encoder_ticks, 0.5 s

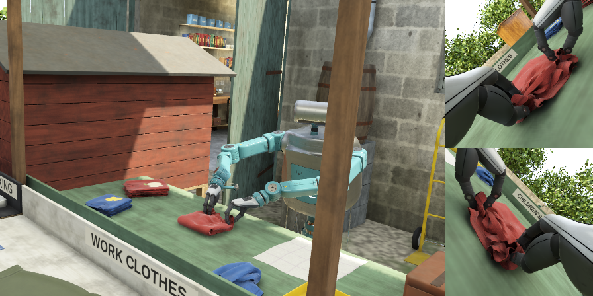R joints 92 25 -88 68 42 -26 43, 765 -80 22, 38 18 -90, 81 40 43, 0, tips 16 44 122, 21 56 125, 4 55 124. L joints 96 21 -95 66 39 -25 53, 765 55 24, 38 -18 -91, -82 40 -42, 3, tips 17 -40 123, 20 -59 125, 4 -57 125. Torso joints 167. Base. Camera 2073 1305 718, -69 -70 -20, -72 69 6
3090,2327,1052,2816,2529,1751,2535,0,16,44,122,21,56,125,4,55,124,3141,2287,963,2801,2497,1760,2649,3,17,-40,123,20,-59,125,4,-57,125,167,0,0,2048

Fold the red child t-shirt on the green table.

3059,2367,1084,2909,2453,1704,2588,0,18,63,113,20,40,118,5,50,122,3116,2328,993,2891,2430,1716,2689,0,18,-62,113,20,-41,118,5,-50,121,166,0,0,2048
